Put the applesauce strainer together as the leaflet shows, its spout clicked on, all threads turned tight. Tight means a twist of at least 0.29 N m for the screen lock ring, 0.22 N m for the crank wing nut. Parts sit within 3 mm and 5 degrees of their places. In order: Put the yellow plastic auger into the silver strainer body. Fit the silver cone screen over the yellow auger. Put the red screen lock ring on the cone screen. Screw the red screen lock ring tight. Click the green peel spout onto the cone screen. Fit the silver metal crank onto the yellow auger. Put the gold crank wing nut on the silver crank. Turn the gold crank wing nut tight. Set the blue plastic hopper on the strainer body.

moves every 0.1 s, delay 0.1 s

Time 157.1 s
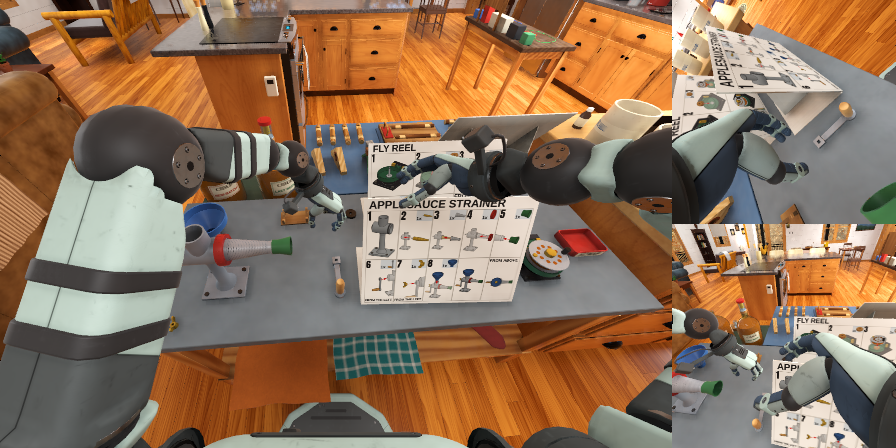C550 R529567332426567505516511598064t513501604i520577605m505578605r492533555e614550274 L492619355479598497403478489042t513488604i520434606m505433605r492466556e456529299 E500550

R516488493507500496500 L511542500
R514490493506501497500 L509539500501500500500
R511493493506501499500 L508537499
R508495494505501500500 L507534499
R506496495503501500500 L507531499
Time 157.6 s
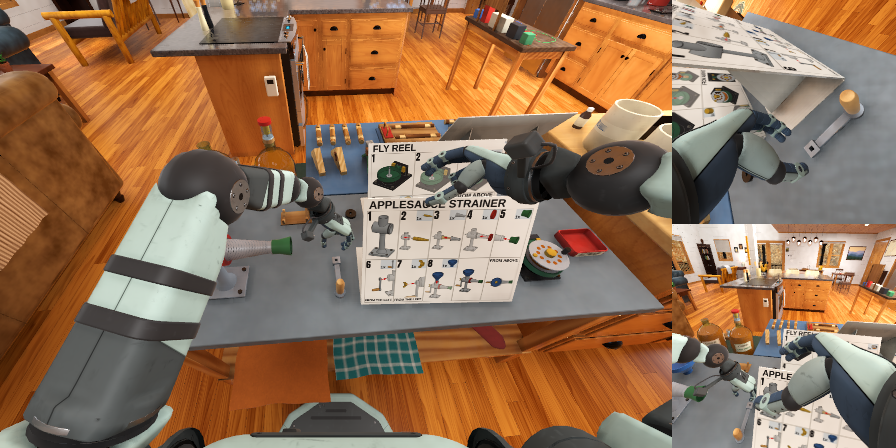C550 R537562330429569514518498598064t513501604i520577605m505578605r492533555e618551265 L498641355479598497403479489042t513488604i520434606m505433605r492466556e461544305 E500550

R503498497502501500500 L505524500
R501500498 L503515499
R500500498501500501500 L501506499
hold
L499499499
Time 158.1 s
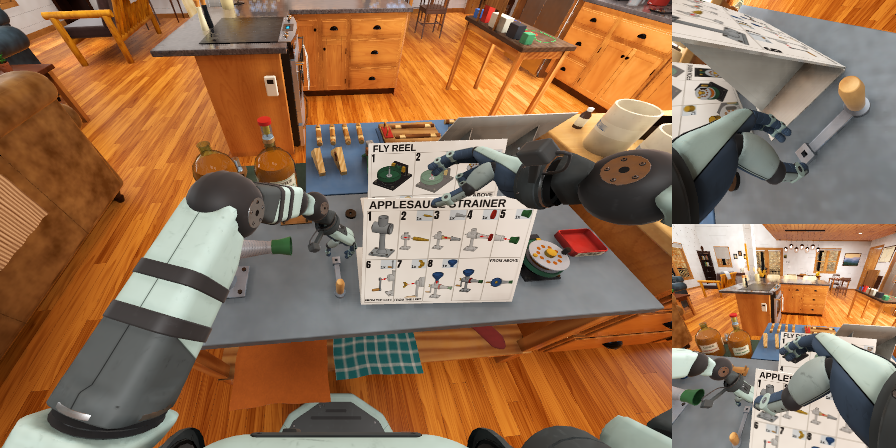C550 R539562329428568517519495598064t513501604i520577605m505578605r492533555e620553262 L501650355479598498403479489042t513488604i520434606m505433605r492466556e463553308 E500550

hold
hold
hold
R498499498
R497499498 L498498498
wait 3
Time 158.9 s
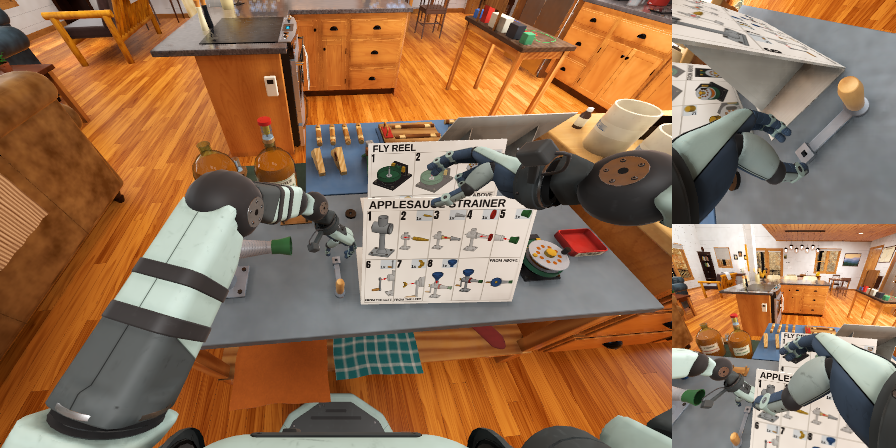C550 R539562329428568517518495598064t513501604i520577605m505578605r492533555e620553262 L500650355479598498403479489042t513488604i520434606m505433605r492466556e463552308 E500550

L498505499500500499500t500499500
L497511499500500497500t500492499i500504499m500504499r500500499
L496517500501500496500t500498500i500502500m500501500
L495520501501501496500t500495500i500502500m500502500
L496517500501501496500t501487498i500507499m500507499r500500498
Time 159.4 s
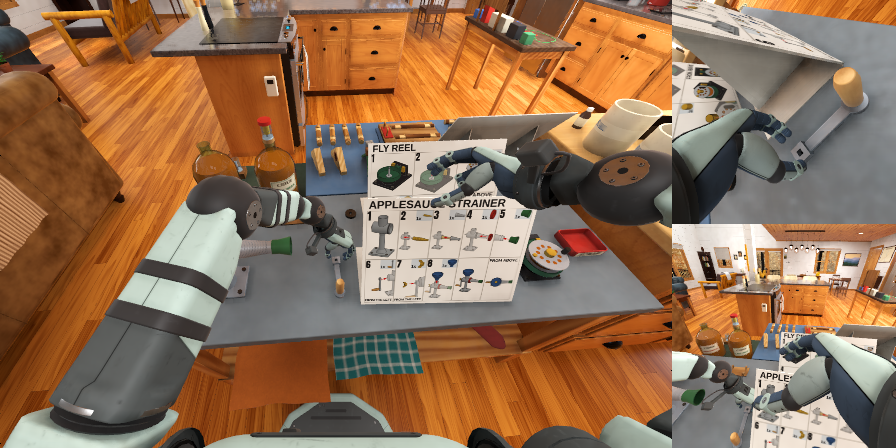C550 R539562329428568517518495598064t513501604i520577605m505578605r492533555e620553262 L500654356482598498402482489035t513484604i520436605m505435605r492466555e461556309 E500550

L497511500501500497500t500501500i500501500m500501500r500500501
L499505499r500500501
hold
hold
L499499499
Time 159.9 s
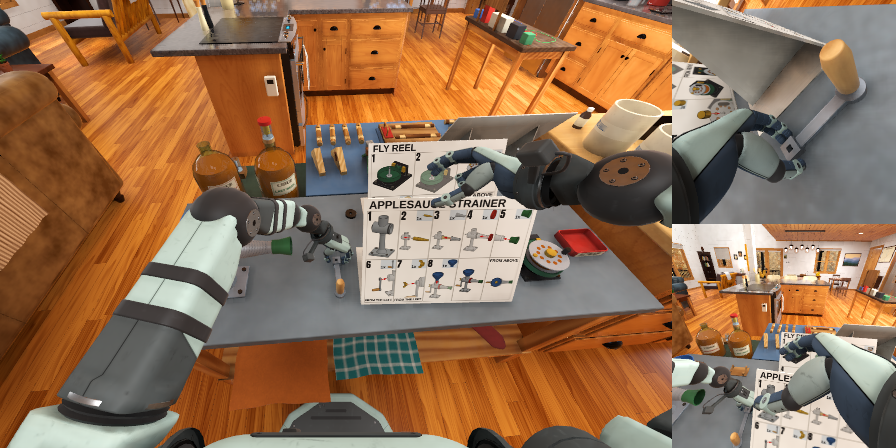C550 R539562329428568517518495598064t513501604i520577605m505578605r492533555e620553262 L499660356486599499401486490034t513484604i520437605m505437605r492466555e460561310 E500550

Lt500498500i500502500m500501500
Lt500495500i500505500m500505500
hold
Lt500496500i500505500m500505500
Lt500497500i500505500m500505500
Lt500497500i500505500m500505500
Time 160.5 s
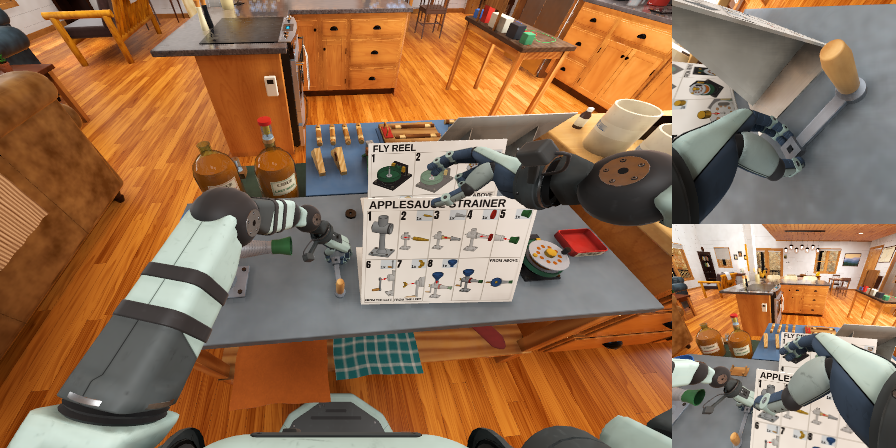C550 R539562329428568517518495598064t513501604i520577605m505578605r492533555e620553262 L499660356486599499401486490025t513480604i520442605m505441605r492466555e460561310 E500550

Lt500501500i501500500m500505500
Lt500499500i500501500m500501500
Lt501490498i499505499m500503499r500500499
Lt501481495i499509497m499506497r500500497
Lt502477492i499511496m499509495
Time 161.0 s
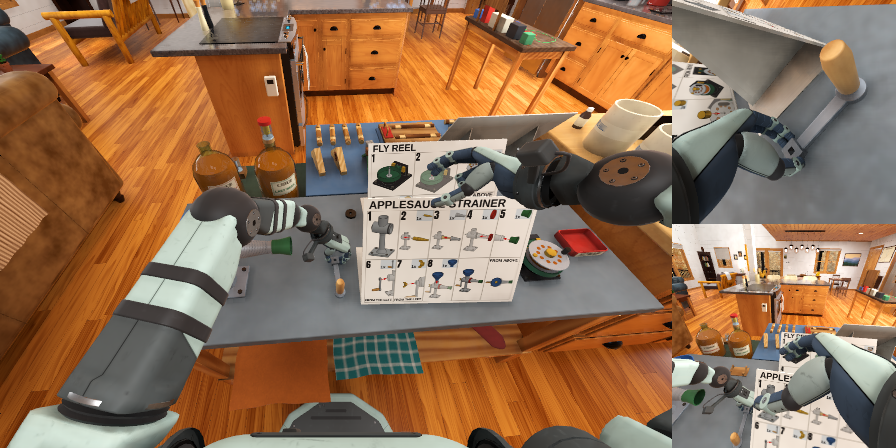C550 R539562329428568517518495598064t513501604i520577605m505578605r492533555e620553262 L499660356486599499401486490021t513479604i520445606m505445605r492466555e460561310 E500550

Li499511496r500500498
Li498512496m500510496r500500498
Lt502479493r500500498
Lr500500498
hold
Lr500500498
hold
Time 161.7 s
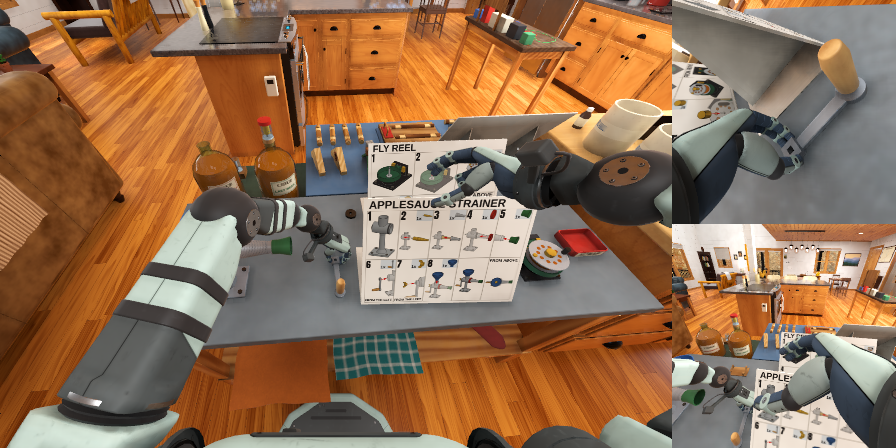C550 R539562329428568517518495598064t513501604i520577605m505578605r492533555e620553262 L499660356486599499401486490019t513477604i520446605m505446605r492466549e460561310 E500550

L499498499
L499494499r500499499
L499488499
L499482498
L499480498r500499499
L500486499
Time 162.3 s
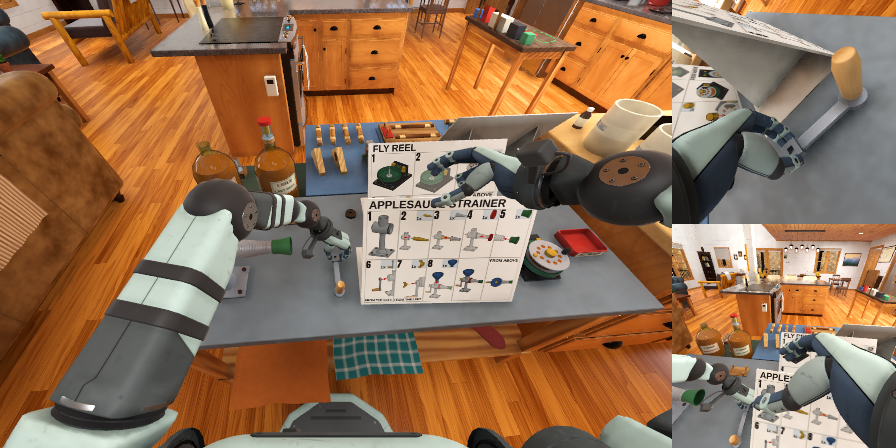C550 R539562329428568517518495598064t513501604i520577605m505578605r492533555e620553262 L499655356486599499401486490019t513477604i520446605m505446605r492465548e460557309 E500550

hold
hold
hold
L498494499
L497488498
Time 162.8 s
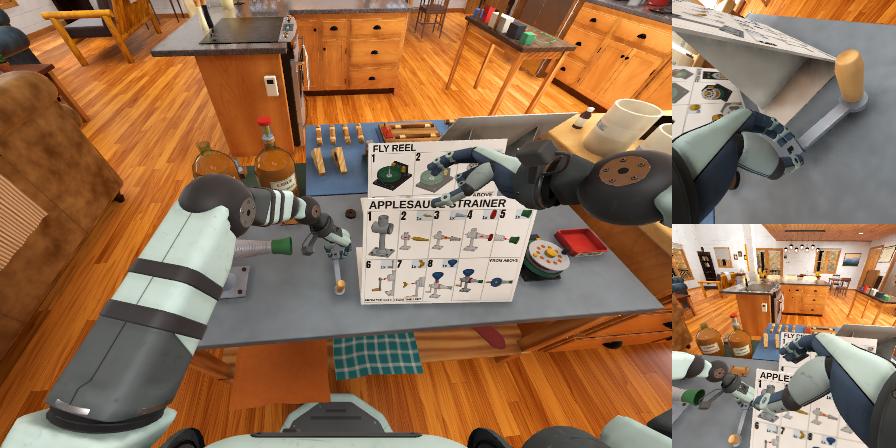C550 R539562329428568517518495598064t513501604i520577605m505578605r492533555e620553262 L499652356486599499401486490019t513477604i520446605m505446605r492464547e460555309 E500550

L496479498
L496472498
L494466498
L492463497
L489458496
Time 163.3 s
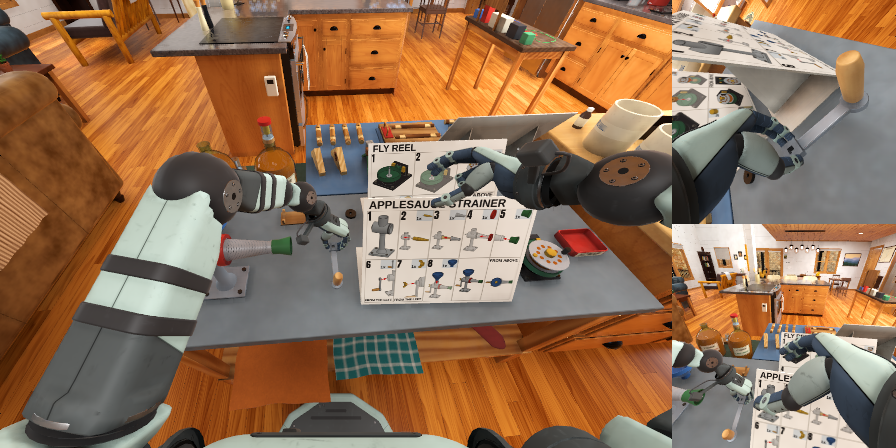C550 R539562329428568517518495598064t513501604i520577605m505578605r492533555e620553262 L497639356486599500401486490019t513477604i520446605m505446605r492464547e458545307 E500550

L487456495500500499500
L488459497503499496500
L488464502508497492500
L483468509513491486500
L476469514516485482500
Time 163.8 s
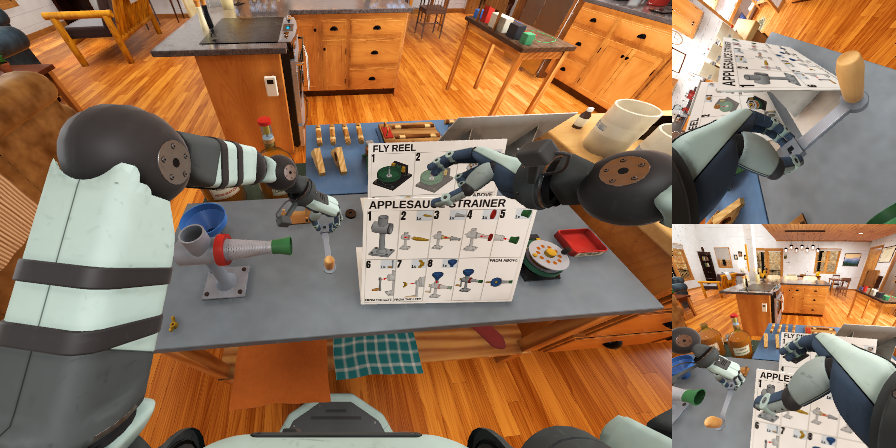C550 R539562329428568517518495598064t513501604i520577605m505578605r492533555e620553262 L491618356495600508401496485019t513477604i520446605m505446605r492464547e452529300 E500550

R498499499 L469465513516481478500
L465462508515479477500
L462459502514477476500
L463458496513476476500
L463459489511475477500
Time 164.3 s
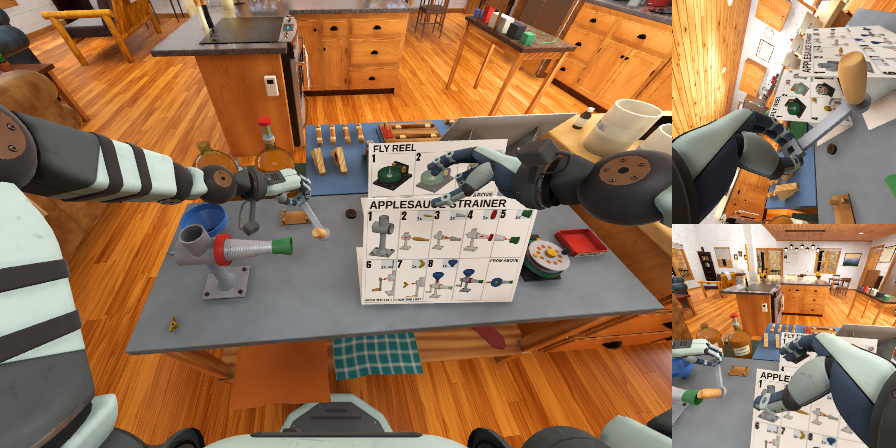C550 R539562329428568517518495598064t513501604i520577605m505578605r492533555e620553262 L475598362525588540421543455019t512477604i520446605m505446605r492464547e430519290 E500550

L465460484508476478500
L469462480506477481500
L473466478503479485500
L481475480501485490500
L489483485500491495500
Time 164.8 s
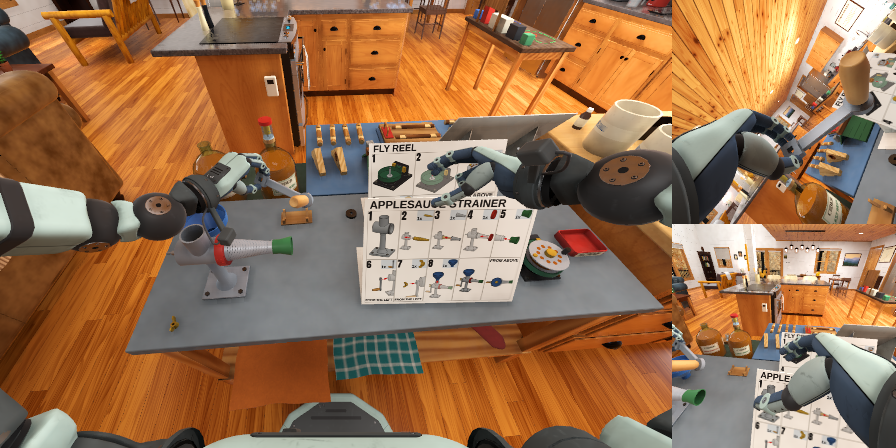C550 R539562329428568517518495598064t513501604i520577605m505578605r492533555e621553262 L458577354531572562465570437019t512477604i520446605m505446605r492464547e412512271 E500550

L495492493
L498498498500499500500
hold
hold
hold
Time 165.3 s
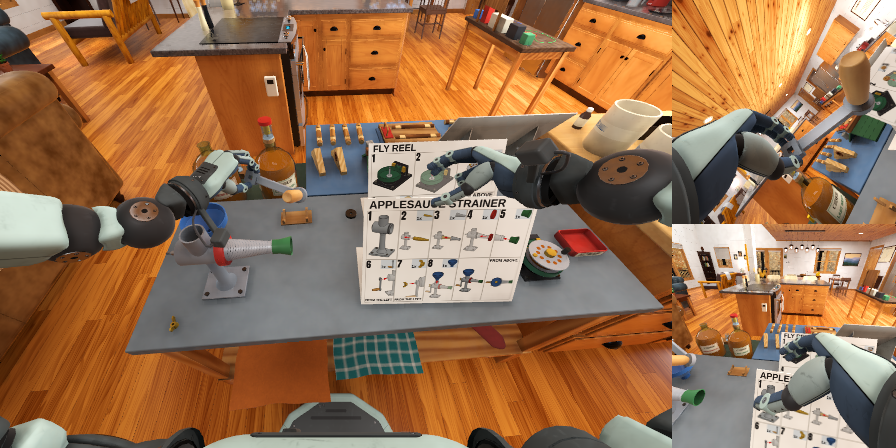C550 R539562329428568517518495598064t513501604i520577605m505578605r492533555e620553262 L456575351530571564470570436019t512477604i520446605m505445605r492464547e411510264 E500550

hold
L501498498
L501498498
hold
hold
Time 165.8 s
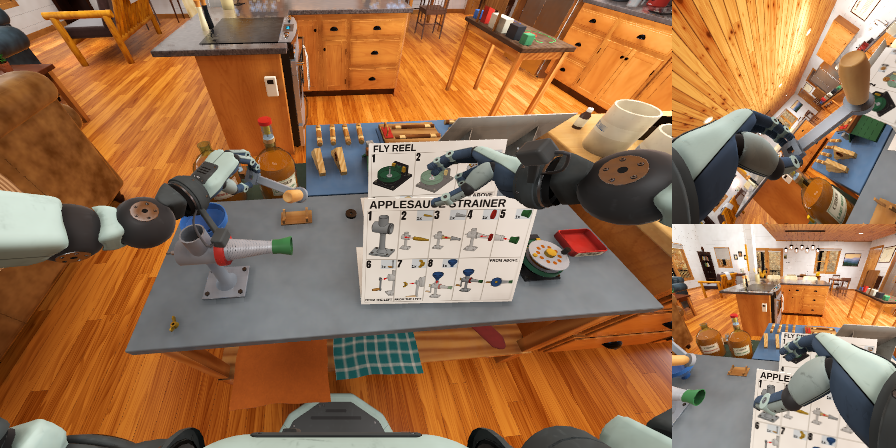C550 R539562329428568517518495598064t513501604i520577605m505578605r492533555e620553263 L457574351530571564470570436019t512477604i520446605m505445605r492464547e411509264 E500550

hold
B499503499
B497508497
Lt504478493i499511497m499511496r500499499 B495515494
B493521492
B492527490
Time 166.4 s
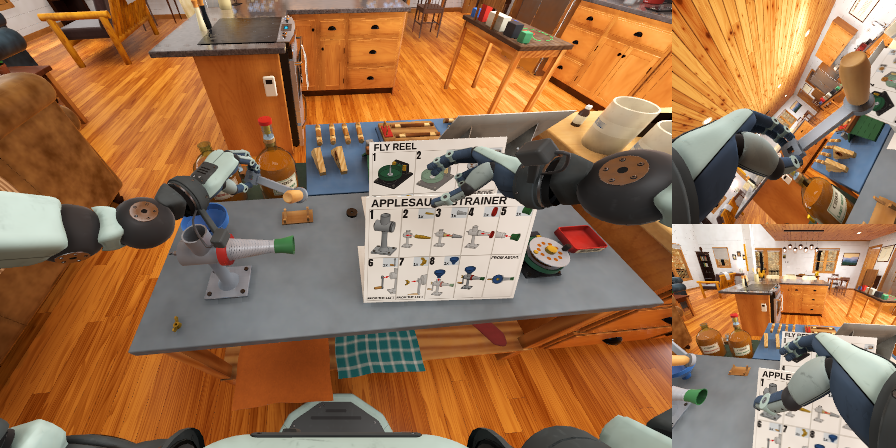C550 R539562329428567517518495598064t513501604i520577605m505578605r492533555e620553263 L456574351529571564470570436019t512477604i520446605m505445605r492464547e411509264 E500550

L497500498 B490532488
B488537486
B486542484
B485547482
Lt505478492 B484552480
